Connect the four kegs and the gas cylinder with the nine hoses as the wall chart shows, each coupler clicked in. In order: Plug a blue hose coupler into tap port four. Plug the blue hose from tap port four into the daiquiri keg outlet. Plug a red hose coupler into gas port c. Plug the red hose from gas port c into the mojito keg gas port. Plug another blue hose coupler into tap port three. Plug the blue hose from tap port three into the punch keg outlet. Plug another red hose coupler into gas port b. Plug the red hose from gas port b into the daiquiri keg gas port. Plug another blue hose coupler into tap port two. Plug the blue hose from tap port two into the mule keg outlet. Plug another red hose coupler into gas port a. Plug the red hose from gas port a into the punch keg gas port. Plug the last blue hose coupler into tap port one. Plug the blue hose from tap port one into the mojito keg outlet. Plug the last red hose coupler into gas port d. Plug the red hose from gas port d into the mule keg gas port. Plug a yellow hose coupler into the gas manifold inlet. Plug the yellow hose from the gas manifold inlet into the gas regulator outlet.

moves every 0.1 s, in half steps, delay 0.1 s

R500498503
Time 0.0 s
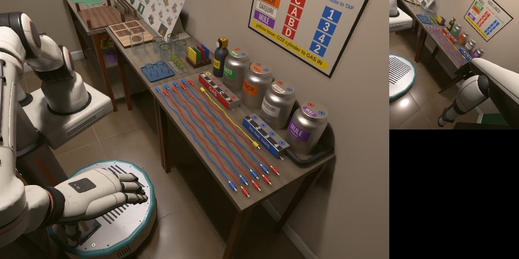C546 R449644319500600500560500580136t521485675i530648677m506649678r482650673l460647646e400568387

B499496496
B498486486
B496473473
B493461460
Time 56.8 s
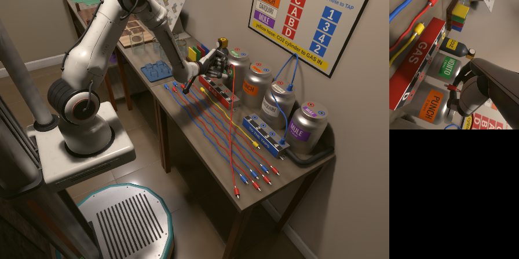C546 R550673517595530504497496600003t525549654i526581656m509565588r486561579l469560572e455561444

R500560497499500506500t500506498i501493497m500499501
R500576497498500507500t500507497
R500570497499500506500
R497552497t500508497i501491496
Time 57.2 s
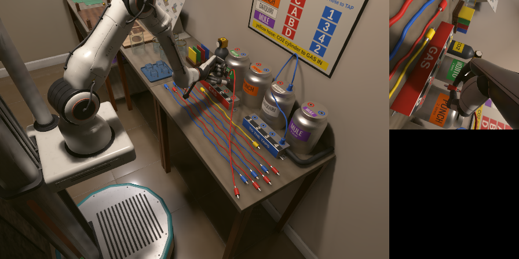C546 R550686517594534503498497600003t525549654i526582657m509564589r486561579l469560572e461569450

R497528497t501509496i502490495
R499512498t501511495i502489494
R499510498t501510496i502490495r500500499
R500510497t500505498i501494497
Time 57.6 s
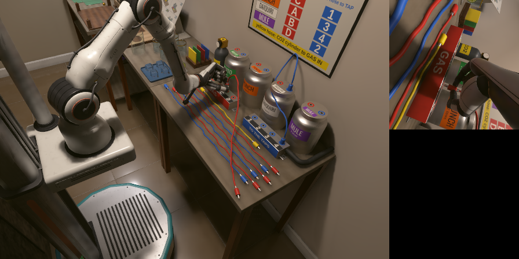C546 R550693517594535503498497600002t525549654i526581656m509564589r486561579l469560572e463573451

R499508496
R497506497
Rt501507497i501493496
Rt502509496i502491495
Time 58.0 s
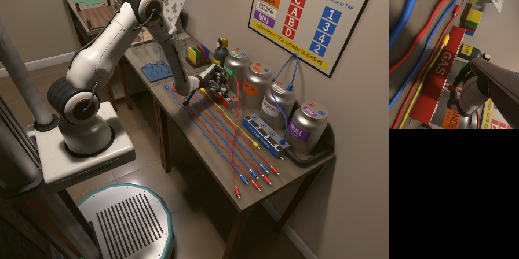C546 R550694517594535503498497600003t524549654i526581656m509564589r486561579l469560572e463574452

Rt502510496i502490495
Rt502511495i502489494
Rt502513495i502488494
Rt502513494i502487493
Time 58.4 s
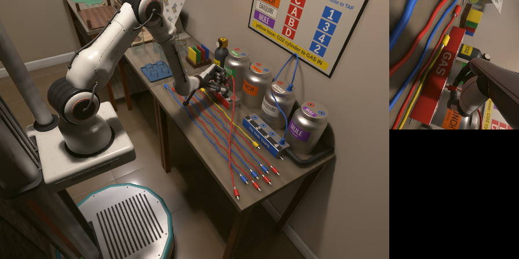C546 R550694517594535503498497600002t524549654i526581656m509564589r486561579l469560572e463574452

hold
Rt503514494i503486492
R499504496t503515494i503485492
R499506496
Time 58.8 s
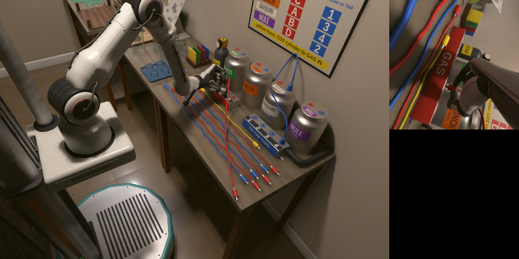C546 R550694517594535503498497600002t524550654i526581656m509564589r486561579l469560572e463574452

R501510494
R499510493
R499512493
R498516491
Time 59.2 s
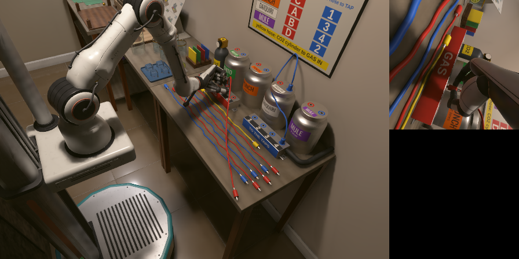C546 R550695517594535503498497600001t524550654i526581656m509564589r486561579l469560572e464575452

R498520491
R498522491
R498524491
R498522491
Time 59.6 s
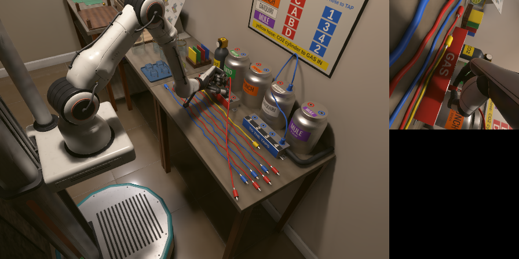C546 R550697517594535504498496600001t523550654i526581656m509564589r486561579l469560572e465576453

hold
hold
hold
R496508495t503510496i502489495
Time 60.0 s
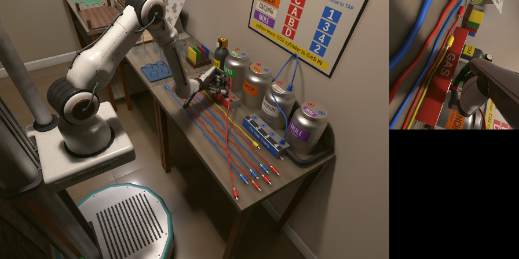C546 R550698517594535504497496600001t522550653i526581656m509564589r486561579l469560572e465577453

R497500500t501503499i501496499
R493498501t500499500i500501500
R489498499t500499500
R478496498t500499499i500502499
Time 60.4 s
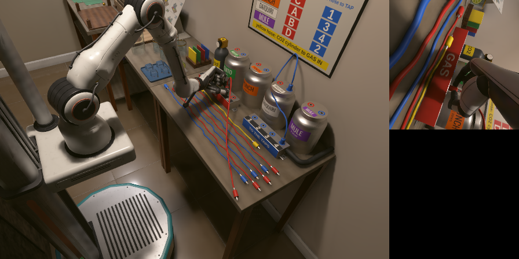C546 R549697517593536503498497600004t521548654i526582657m509564589r486561579l469560572e464576453

R465490495500502503500t500498499i500502499
R457484478505504516500t501494500i499508500m500499505r500498503l501498503
R453482458514510533500t502495501m500499508r500498505l500498504
R447478437522516549500m500499508r500497510l501497508
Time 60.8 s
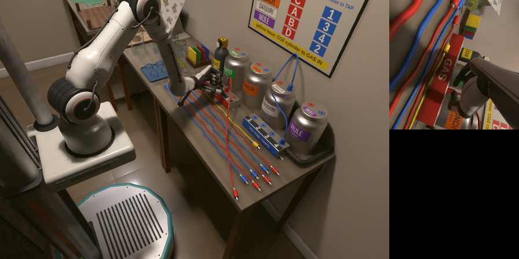C546 R541696514590543502500494600010t522544653i525588656m509563592r486560581l469558573e459568450

R444476427525524557500t502499501m500500509l500499506
R452476421525530560500m500500508r500500505l501499503
R460480422525534560500m500499507r500500503l501500502
R469482420525540557500m500500503r500500503l501500502
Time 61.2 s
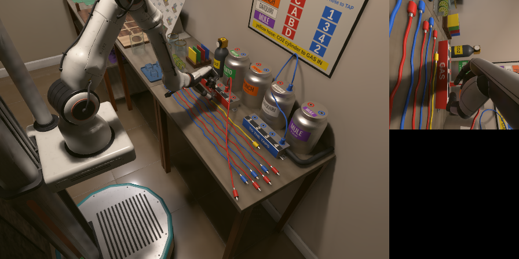C546 R529693499566575500523480595013t524542655i525591656m509562603r486558589l469556580e451553435

R476484419524544555500m500500502l500500502
R485486420521548552500r500500502l500500503
R492488419520552551500r500499502
R499490422520554548500
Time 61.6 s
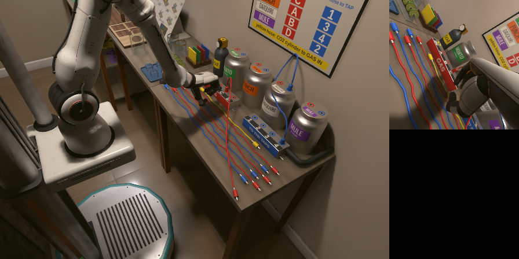C546 R522691483531595500560480577013t524542655i525591656m509562605r486558593l469556583e445545423

R503492423518556545500l501499501
R507492425518562542500
R510492430517566540500
R511494434517564537500
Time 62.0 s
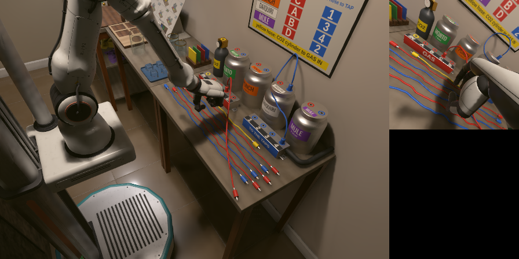C546 R521690468501600509591496541013t524542655i525591656m509562606r486557594l470555584e442542416

R512494439518566535500
R515494436518568535500
R518494437516568533500
R517496432516570533500
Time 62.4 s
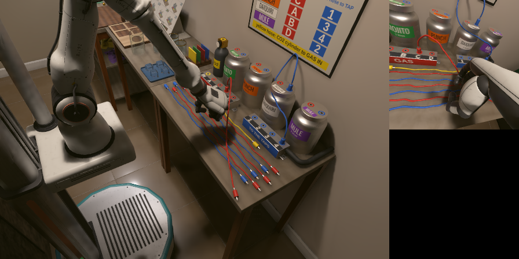C546 R522689457483594528598519494013t524542655i525591656m509562606r486557594l470555584e442542412

R516498433514568530500
R516498433511570530500
R516498433507570531500
R517496435503568529500
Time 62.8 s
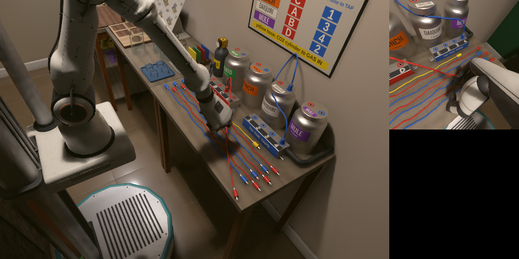C546 R525688445483586549576543451013t524542655i525591656m509562606r486557594l470555584e444542408

R516494433498566527500
R516494433496566527500
R516494433492568525500
R516496433488568523500
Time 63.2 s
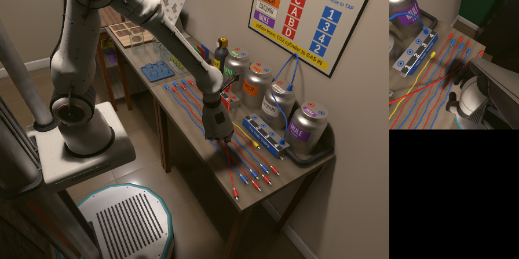C546 R529687431492583556533555423013t524542655i525591656m509562606r486557594l470555584e448543406

R516496433486568521500
R517496435484568518500
R517496435480566516500
R519496434476568514500
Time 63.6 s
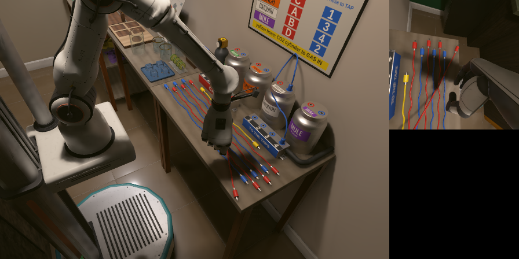C546 R533686417507588548483548414013t524542655i525591656m509562606r486557594l470555584e454546405

R519500431474570513500
R519506428470570511500
R522512428468568511500
R522522428463570509500
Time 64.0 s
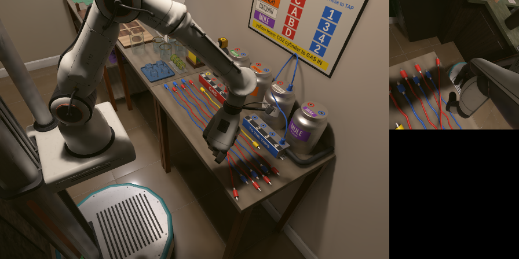C546 R538687400518596523437529428013t524542655i525591656m509562606r486557594l470555584e465554405

R522534431462568507500
R519552441461562509500
R517566451459558507500
R509572470463548504500
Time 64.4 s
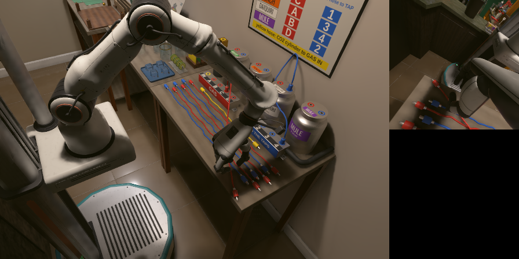C546 R542696385514598488408508462013t524542655i525591656m509562606r486557594l470555584e483571405

R502568483468536505500
R498544494480520503500
R499516498492506499500
hold
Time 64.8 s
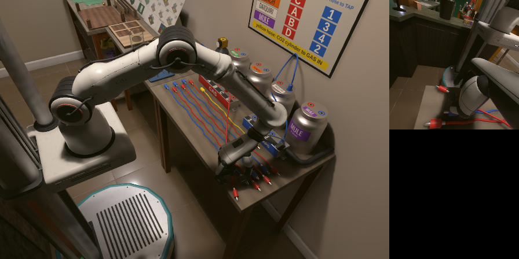C546 R543707380505594466401499484013t524542655i525591656m509562606r486557594l470555584e491585406

hold
hold
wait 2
R496500501
hold
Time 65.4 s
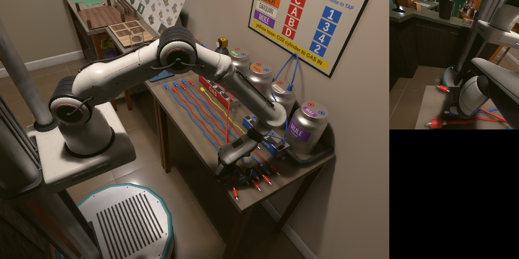C546 R543707380506594466401500483013t524542655i525591656m509562606r486557594l470555584e491584406

hold
hold
R503508485
R505518471
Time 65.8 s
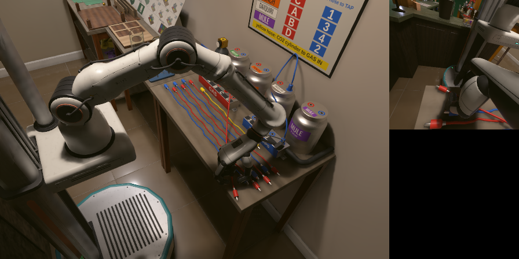C546 R543708379506594466401500483013t524542655i525591656m509562606r486557594l470555584e491585406

R504526466
R503524475
R502522486
R499518493
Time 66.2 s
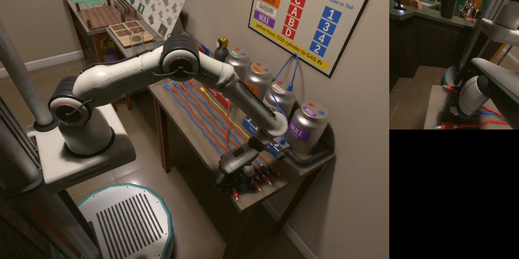C546 R544714374505594466401500483013t524542655i525591656m509562606r486557594l470555584e494589403

R497510497
hold
hold
R499502498t500504501i500496501
R497504497
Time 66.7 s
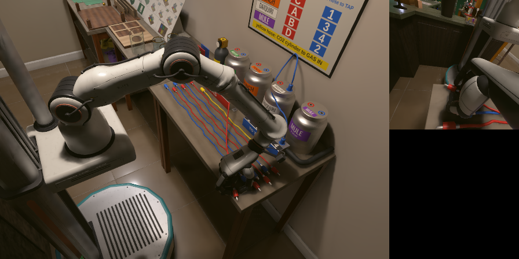C546 R544715373506594466401500483011t525543654i525590656m509562606r486557594l470555584e494590403

Ri500496501
Rt499502500i500495500
Rt499502500
R497502500t499502500i500495500
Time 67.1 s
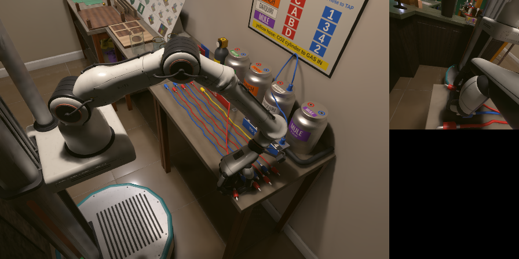C546 R544715373506594466401500483005t525547654i525584656m509562606r486557594l470555584e494590403

R497498500t500503501i501496501
R497492500t500501499i500498499m500500499
R497484500t501508496i502492495m500500496r500501497l500501497
R497474500t502514493i503487492m500499495r500500496l501500496
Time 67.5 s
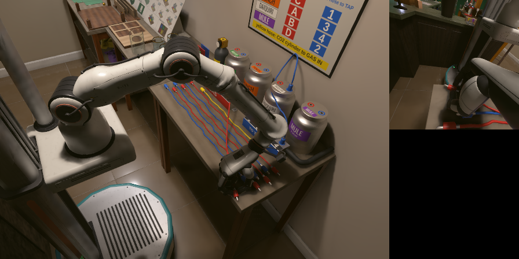C546 R544714373506594466401500483003t525548654i526582656m509562604r486557593l470555584e493589403

R497466500t501509496i502492495m500500495r500500496l501501496
R497462500t500506498i500493497m500500495r500500496l501501496
R499474498m500500496r500500496l501501496
Ri501493498m500500496r500500496
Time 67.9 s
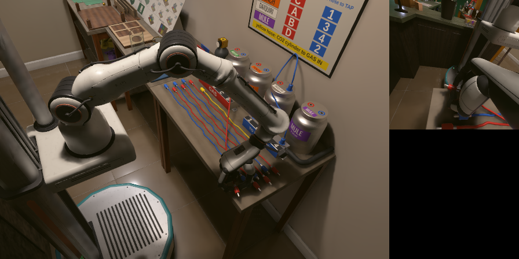C546 R544707373506594467401500483002t524549653i526582656m509562598r486557587l470557578e491585402

Rt501507498m500500496r499501496l500501497
R498498501m500500496r499501496l500501497
Rm500500496r499501496l500501497
Ri501493496m500501496r500501497l500501497
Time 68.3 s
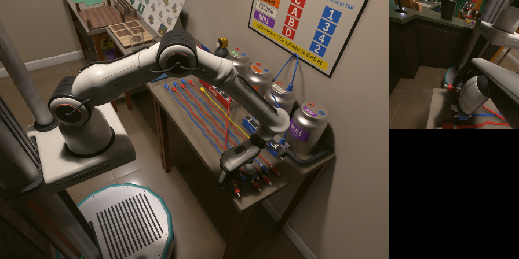C546 R544707373506594466401500483001t524549654i526582657m509562593r486557583l470558574e492585403

R497482503500500497500
R496452511501498494500m500502498r500502498l500501499
R493424529507500489500i501492496
R489408553519504485500t502508497r499502499
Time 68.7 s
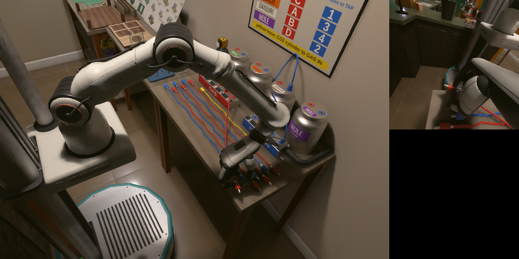C546 R544698376510594468402505483002t524549654i526581656m509564589r486559580l469559573e487576403

R483408575527506483500t502510496i502491495r499502499
R480416590532504485500t502511495i502489494
R479430599534504485500t502513494i503488493
R479438604537506486500t502514494i502486493
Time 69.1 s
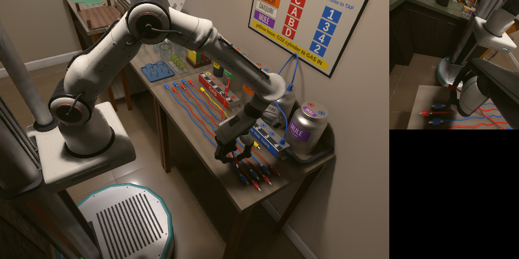C546 R541681395522597488403521489002t525549653i526581656m509564589r485561580l469559572e472559405

R477444606540508486500t502516493i503485492
R477448606543508486500
R478450607544508485500t502517493i503484492
R478450607544510485500t503516493
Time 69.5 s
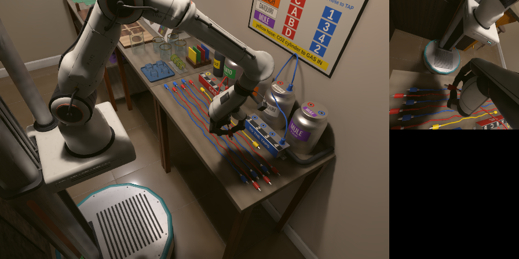C546 R538670419533593513406533502001t524550653i527581656m509564589r485561580l469559572e458549405

R477448608544512485500
R477450606544512485500
R479452604543512486500
R477452603542514489500
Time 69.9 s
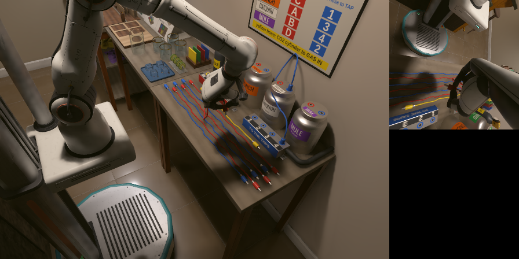C546 R534659444546581536411540522001t525550653i526581656m509564589r485561580l469559572e445542405

R479452602542514489500
R479454602540514489500
R479454602537512491500
R481454600537512491500
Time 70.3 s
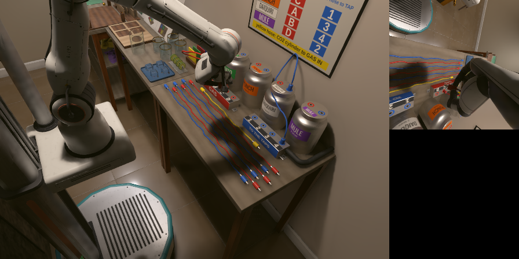C546 R530649467556566550418538543001t525550653i526581656m509564589r485561580l469559572e435539405

R483456603535512492500
R489458604533512494500
R498462609532512495500
R506466610530512496500
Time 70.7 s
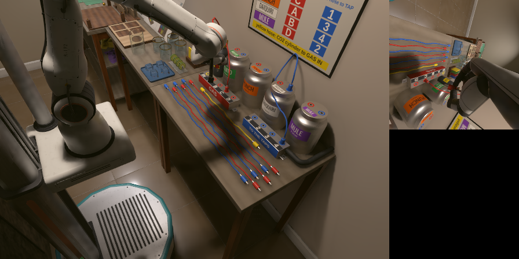C546 R529639491565551557425530559001t525550653i526581656m509564589r485561580l469559572e431538407

R516472613527512499500
R527478614526512500500
R537484616527514502500
R546490615524516501500
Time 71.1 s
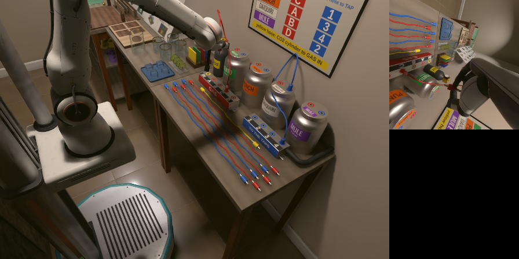C546 R536634516571541557432518571001t525550653i526581656m509564589r485561580l469559572e439541415

R554496608521516501500
R561502605521516501500
R567504603520516502500
R569506601518516501500
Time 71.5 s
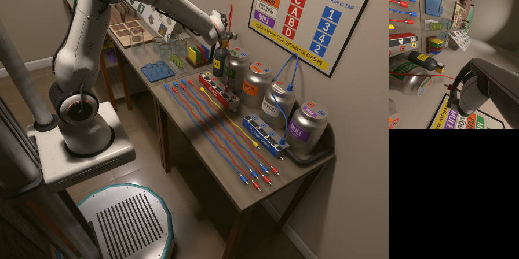C546 R550634539577536553441506581001t525550653i526581656m509564589r485561580l469559572e450549428

R561504592517512499500
R547506575514508499500
R532502549512506498500
hold
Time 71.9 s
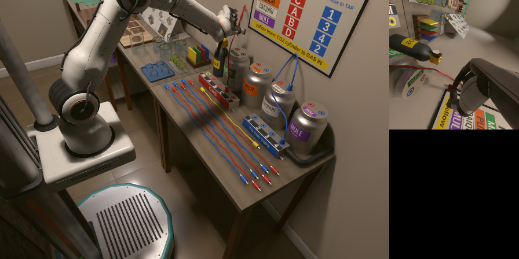C546 R561635556580532550448498585001t525550653i526581656m509564589r485561580l469559572e459560438

R501498502
Rt503514494i503485491
Rt502510496i502489494m500500499r500501499l500501499
R502498499502500499500t502506498i502492496
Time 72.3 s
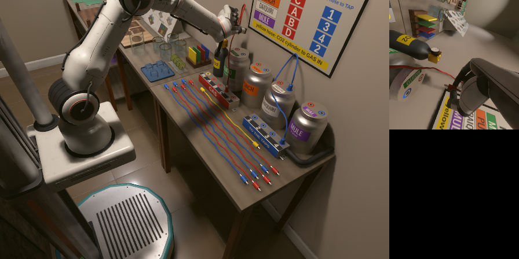C546 R561635556581531550448497585002t525550654i526581656m509564589r485561580l469560572e459560439

hold
hold
Ri501492496l501499500
hold
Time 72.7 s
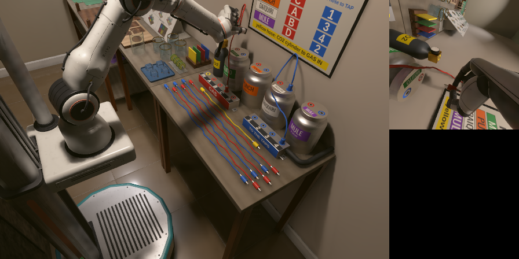C546 R561635557581531550448497585002t525549654i526581656m509564588r486561579l468560572e459560439

hold
hold
R499498496
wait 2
R503530497
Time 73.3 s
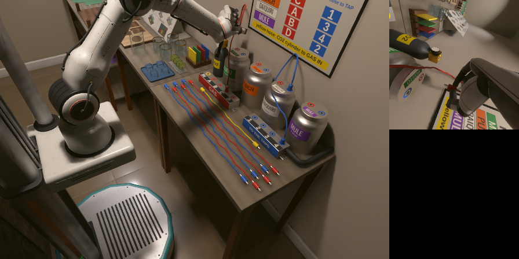C546 R561635556581531550448497585003t525549654i526581656m509564588r486562579l469559572e459560439

R505562496
R507578497497500500500t501509497m500500501
R505570496t501507498i501493497
R502548496
